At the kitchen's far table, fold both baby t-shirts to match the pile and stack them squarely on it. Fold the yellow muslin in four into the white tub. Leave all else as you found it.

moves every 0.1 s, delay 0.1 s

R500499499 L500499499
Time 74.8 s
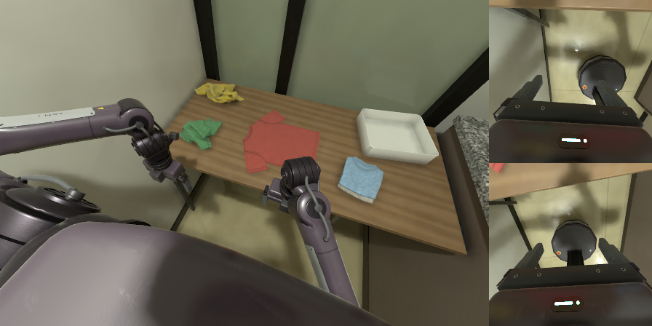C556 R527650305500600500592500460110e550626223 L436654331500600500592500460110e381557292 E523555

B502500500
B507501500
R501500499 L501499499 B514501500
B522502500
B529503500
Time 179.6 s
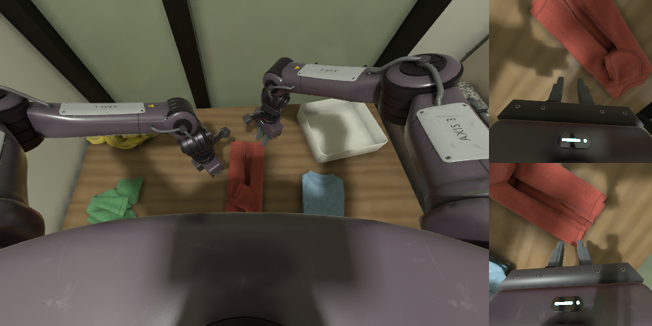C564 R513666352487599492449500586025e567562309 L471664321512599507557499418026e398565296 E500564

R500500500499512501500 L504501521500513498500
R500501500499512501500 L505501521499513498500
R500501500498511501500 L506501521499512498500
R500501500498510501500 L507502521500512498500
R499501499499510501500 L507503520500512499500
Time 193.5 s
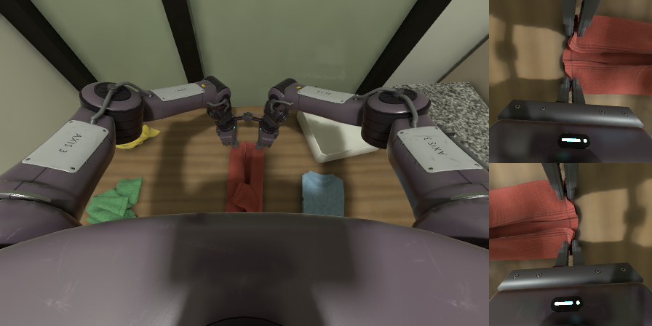C564 R511681353477597497506505600006e568575305 L488680354522597494494495400004e433573307 E500564

R499483488505500500500 L499482488504500500500
R500483487505500499500 L499482487505499499500
R500483487505500499500 L500483487505499499500
R499482486505500500500 L499482486505500500500
R499482484505500500500 L499482484505500500500
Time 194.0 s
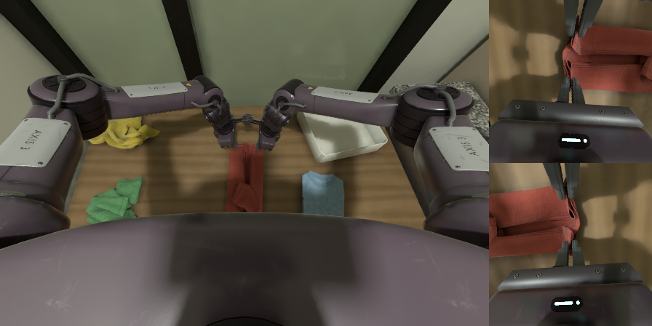C564 R511672347478597505506496600006e578572303 L488672349523597502495504400004e421569307 E500564

R499482482505500500500 L499482482505500499500
R499482481505500500500 L499481481506500499500
R499482480506500500500 L498482480506500500500
R499483479506500499500 L498483479506500500500
R499484478506500499500e510493496 L499484478506500500500e486492495
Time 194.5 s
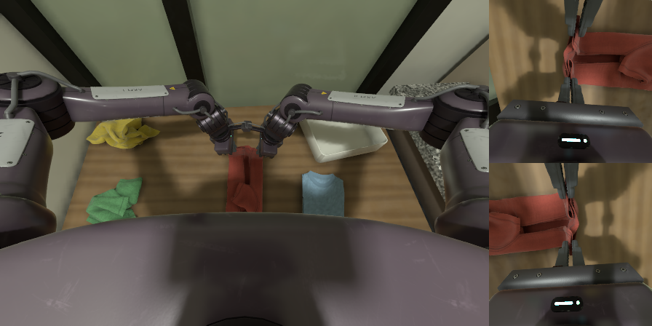C564 R510662336478596517506484599006e590568299 L487661338524596514495516401002e407564302 E500564

R498485476506500500500e510493496 L499485477506500500500e487492495
R499485475506500500500 L499486475506500500500e486495494
R499486473506500499500 L499486473506500500500e489497494
R498489472506500499500 L499488473506500500500e488499494
R498492473506500500500 L498492473506501499500e491500493
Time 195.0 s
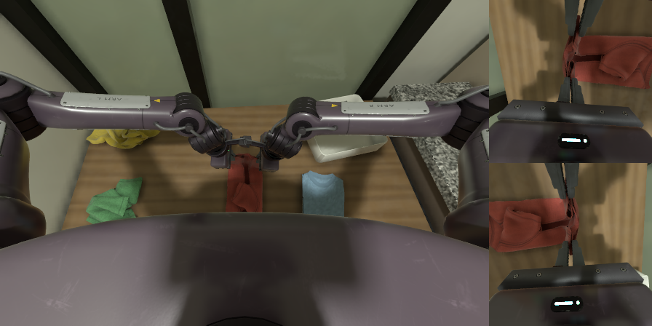C564 R509654324479594527506474596006e594565297 L486654326524594524495526404002e401561300 E500564

R498497473506500500500 L498498473506500499500
R498502473506500500500 L499501473506500500500
R499506473506500499500 L499505473506500500500
R499507474505500499500 L499508473506500500500
R498509474505499500500 L499509474506500500500
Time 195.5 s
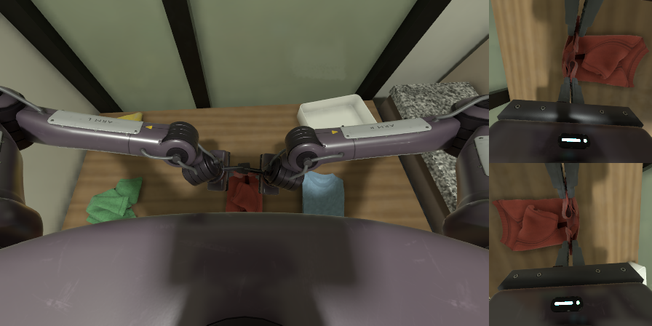C564 R509655310480590538506463593006e595569296 L485654312525590535495537407002e397564297 E500564

R498510475505499500500e498510498 L499510476505500499500e498508495
R499510478505500500500e495507500 L499511478505500499500
R499511480505500500500e494504502 L499510479505500500500
R499512481504500500500e492501505 L499511481504500500500
R499512482503500500500e487499508 L500512483503501500500
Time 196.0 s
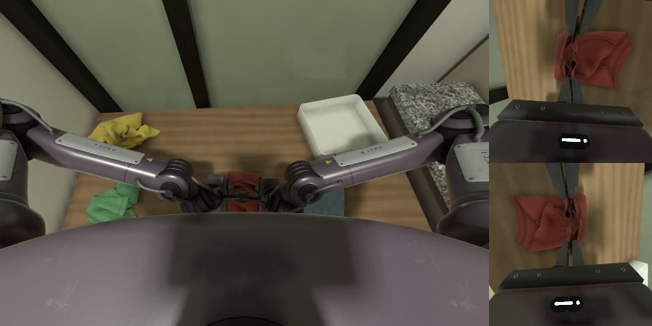C564 R508661298480587546505454589006e593574295 L485660300525587543495546411002e396569295 E500564

R499512485503500500500e481496512 L500512485503501500500
R499512486503500500500 L499512486503500499500
R500512487503500500500 L499512487503499499500
R500511489502500500500 L500511489503500500500
R500506494 L500506493502500500500
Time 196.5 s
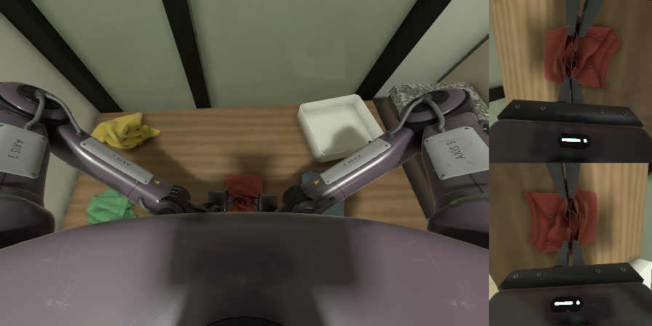C564 R507668290480584551505449586006e580572303 L485668291526584548495551414002e409568303 E500564

R500502497501500500500
L500500499
hold
R500499499
hold
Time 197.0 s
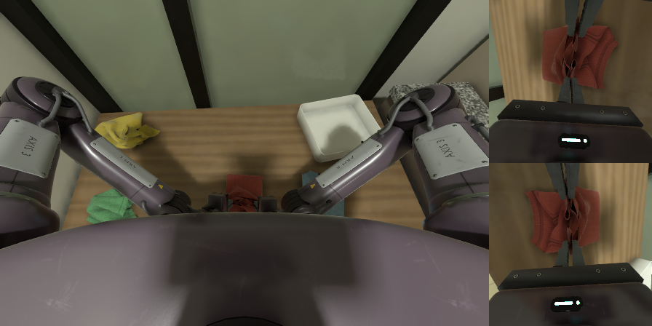C564 R507669290480583552505448585006e578572304 L484668291526584548495551414002e410568303 E500564

hold
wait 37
R501501496 L502502495501500499500e489515490
R501503492501500499500 L501503491502500500500e481528481
R500504489502500499500 L499505489502500500500e482534476
R500506489502500500500 L497506489503500500500e485536473
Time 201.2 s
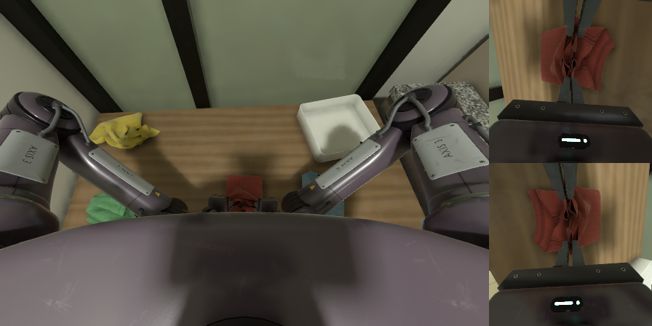C564 R507669288481583552505448585006e577573304 L485669289525583549495552415002e406574299 E500564

R501507490502500500500 L495508490503500500500e495529479
R501508491 L497509491503500500500e504520490
R501510491 L500510491e506515494
R501511492e480504502 L501510491e504513494
R501510493e478503503 L501509492e501510493
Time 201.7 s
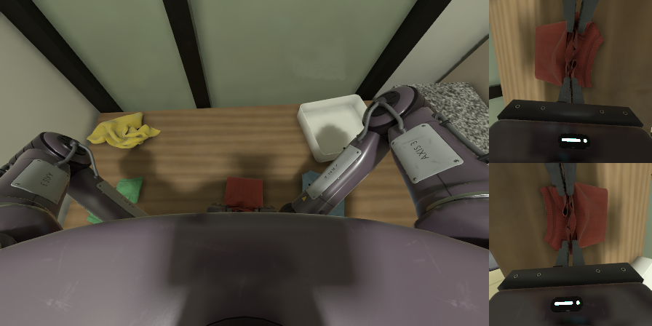C564 R508674283481582554505446584006e568575306 L483674285526582552495555416002e404589290 E500564

R500507495e482503501 L500509494e499509493
R500504497e491503500 L499505496
Re499501500 L500501498
R501500499
hold
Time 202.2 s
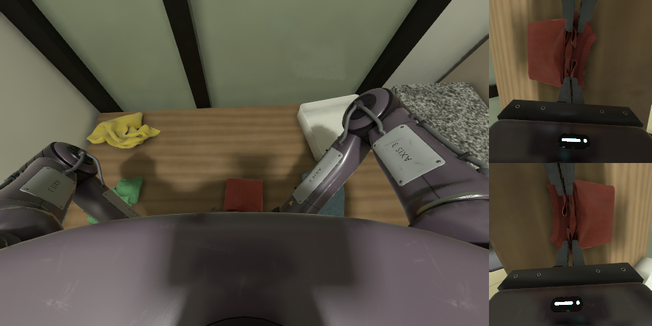C564 R508677281481582554505446584006e560577307 L484677282526581552495555417002e405592288 E500564

hold
hold
R500500499501500500513 L500499499500500500517
hold
hold
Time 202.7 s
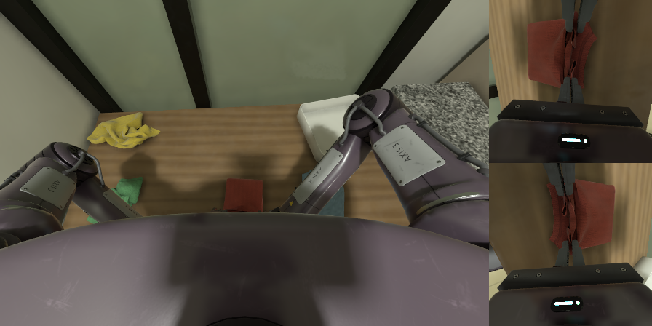C564 R508677281481582554505445584006e559577306 L483677282526582552495555416002e405592288 E500564

hold
hold
hold
hold
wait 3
R501499495497500500500 L500500494498500500500
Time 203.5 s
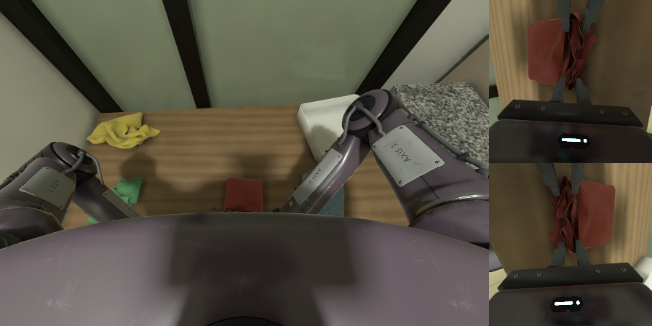C564 R508677281481582554505445584019e559577306 L483677283526582552495555416019e405592288 E500564

R500499490495499500500 L500499489495500500500e485500488
R500499488494499501500 L500499487494500500500e480501483
R500498488493500501514 L500499487493500501514e479499482
R500497491492500500500e515496499 L501498488492500501500
R501497492491500500500e517495499 L501496492491500500500
